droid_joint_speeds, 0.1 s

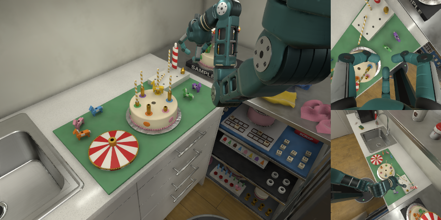R joints 42 36 118 39 -109 145, 479 -262 231, 23 -13 -97, -94 -30 -18, 29, tips 0 -24 137, 20 11 136, -19 11 136. Torso joints 756. Base. Camera -3 408 654, 51 -55 -66, -71 -70 2

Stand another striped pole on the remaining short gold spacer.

[0.00, 0.03, -0.01, 0.01, -0.02, 0.01, 0.80, 0.000, 0.000, 0.000, 0.000, 0.000, 0.000, 0.000, 0.000, 0.000, -0.088, 0.000, 0.000, 0.00]
